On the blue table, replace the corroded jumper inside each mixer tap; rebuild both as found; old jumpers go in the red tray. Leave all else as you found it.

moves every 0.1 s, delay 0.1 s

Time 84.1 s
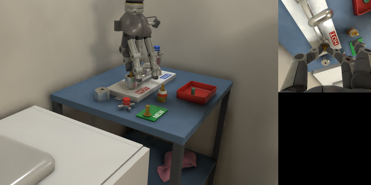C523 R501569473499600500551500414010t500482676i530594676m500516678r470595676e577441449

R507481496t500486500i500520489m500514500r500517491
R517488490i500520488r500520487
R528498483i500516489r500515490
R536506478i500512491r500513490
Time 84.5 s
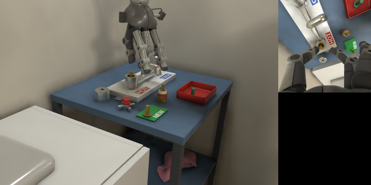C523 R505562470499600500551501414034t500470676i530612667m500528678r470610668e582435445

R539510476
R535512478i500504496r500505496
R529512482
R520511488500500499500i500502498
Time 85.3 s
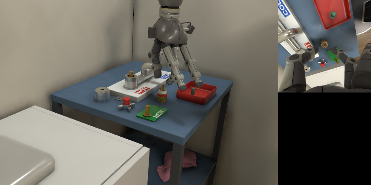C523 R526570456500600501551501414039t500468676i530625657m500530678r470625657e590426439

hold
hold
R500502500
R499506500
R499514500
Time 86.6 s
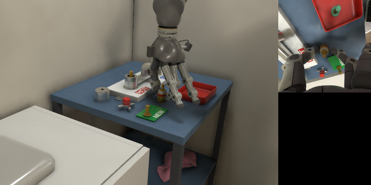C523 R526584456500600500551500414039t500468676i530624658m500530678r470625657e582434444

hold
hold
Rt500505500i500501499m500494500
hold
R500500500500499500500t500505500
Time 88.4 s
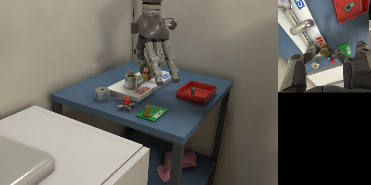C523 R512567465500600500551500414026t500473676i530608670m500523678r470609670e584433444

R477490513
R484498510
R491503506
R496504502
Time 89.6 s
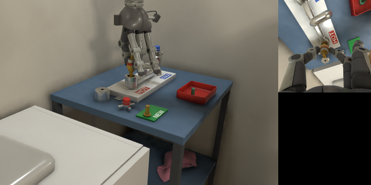C523 R501565472500600500551500414026t500473676i530601674m500523678r470608670e578439448

R500509500
R500506500
R500503500
R500501500
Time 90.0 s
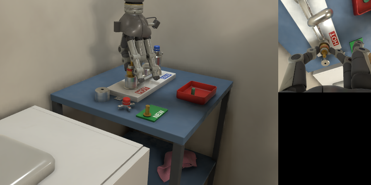C523 R501569472500600500551500414026t500473676i530601674m500523678r470608670e577441449

hold
hold
R501500500500512500500
R501500500500525500500
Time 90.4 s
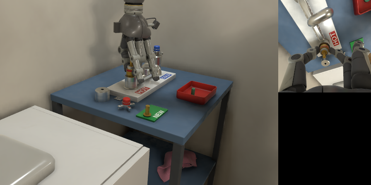C523 R501570472500600500551500414026t500473676i530601674m500523678r470608670e577441449

R500500500500537500500
R500500500500547500500
R500500500500551500500
R500500500500551500500
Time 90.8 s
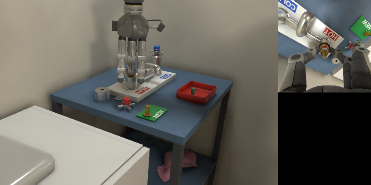C523 R500570472500600500490500400026t500473676i530601674m500523678r470608670e574440445

R501500500500551500500
R501500500500551500500e490496483
R501500500500551500500
R501500500500551500500
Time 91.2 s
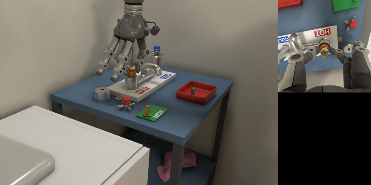C523 R500570472500600500430500429026t500474676i530601674m500523678r470608670e570438439

R501500500500551500500
R501500500500551500500
R501500500500551500500
R500500500500551500500
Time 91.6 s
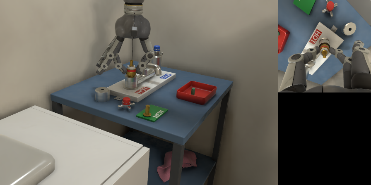C523 R500570472500600500400500499026t500474675i530601674m500523678r470608670e566438432

R501500500500551500500
R501500500500550500500
R500500500500547500500
R500500500500542500500
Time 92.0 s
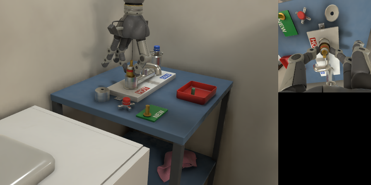C523 R501570473500600500435500576026t500474675i530601674m500523678r470608670e561438426

R500500500500532500500
R500500500500521500500t500507498i500506497m500489497
R501500500500509500500t500502499i500502499m500496499
R501500500500501500500t500499500i500499500m500501500
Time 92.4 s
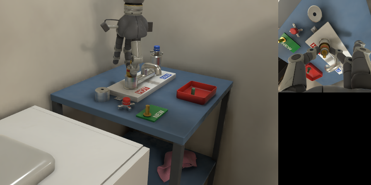C523 R501570473500600500472500596026t500474676i530604673m500523678r470608670e558438422

R500500500500497500500t500498500m500502500
R500500500500494500500t500497500i500498501m500503500
R500500500500485500500t500496500m500504500
R500500500500475500500t500496500i500505498m500504500r500503498
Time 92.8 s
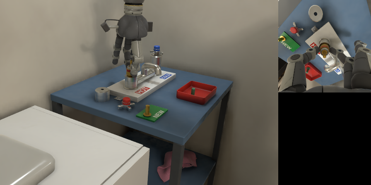C523 R501570473500600500465500594032t500471676i530601674m500526678r470608670e559438422

R500500501500464500500i500513492r500509493
R500500500500455500500i500512492r500512491
R500499500500450500500i500515489r500512491
R500499500500449500500i500510492r500508493
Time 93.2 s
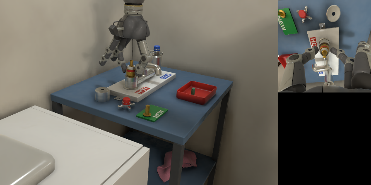C523 R501570473500600500419500558038t500468676i530612668m500529678r470618663e562438427

R500500500500450500500i500509492r500505496
R500500500500450500500i500508493r500504496
R500500500500450500500i500508493
R500500499500450500500i500505496r500502498
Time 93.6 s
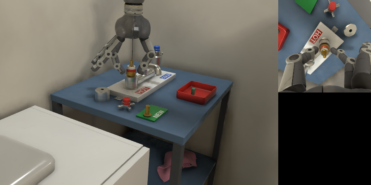C523 R500570473500600500400500494038t500468676i530619662m500530678r470623659e566438433

R500500500500450500500i500504496
R500500500500450499500i500502498
R501500500500451500500
R500500500500451500500
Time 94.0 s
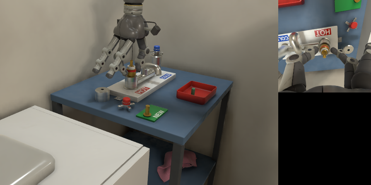C523 R500570472500600500432500426038t500468676i530624657m500530678r470625657e570439440

R501500500500450500500
R500500500500451500500
R500500500500454500500
R500500500500459500500t500504500m500496500e504503508
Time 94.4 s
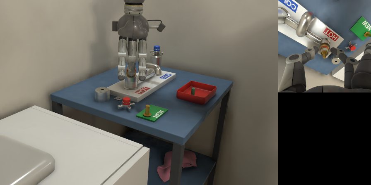C523 R501570472500600500511500401038t500468676i530625657m500530678r470625657e574440446

R500500500500469500500t500505500m500495500
R500500500500479500500m500495500
Rt500505500m500495500
Rt500505500m500495500
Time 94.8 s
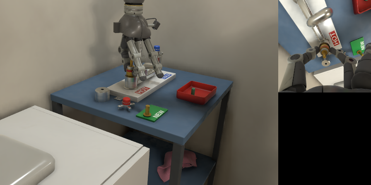C523 R501570472500600500551500414030t500472676i530625657m500525678r470625657e576441449

R500499500500503500500t500502500i500499501m500496499
R500500500500507500500t500504498i500495504m500491496r500495504
R500500500500515500500t500508497i500493506m500485495r500493506
R500500500500525500500t500509497i500493506m500485495r500493506
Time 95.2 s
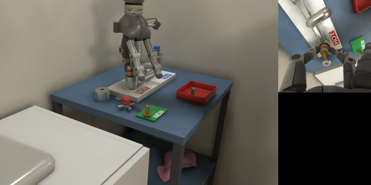C523 R501570472500600500544500410027t500473676i530622659m500524678r470622659e576441449

R500499500500537500500t500509497i500492506m500485495r500492506
R500499500500545500500i500492506r500492506
R500500500500549500500i500492506r500492506
R500499500500550500500i500492505r500492505
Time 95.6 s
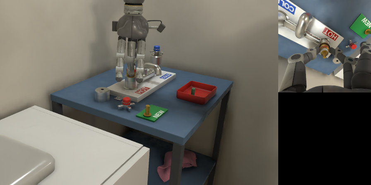C523 R501570472500600500487500401026t500474675i530613666m500523678r470613666e573440445

R500499500500551500500i500492505r500492505
R500499500500551500500i500493504r500492505
R500499500500550500500i500492504r500492505
R500499501500549500500
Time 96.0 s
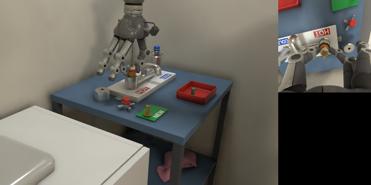C523 R500570472500600500421500439026t500474675i530604672m500523678r470604672e570438439

R500499501500550500500i500494503
R500499500500550500500i500494502r500499500
R501499500500550500500
R501499501500550500500
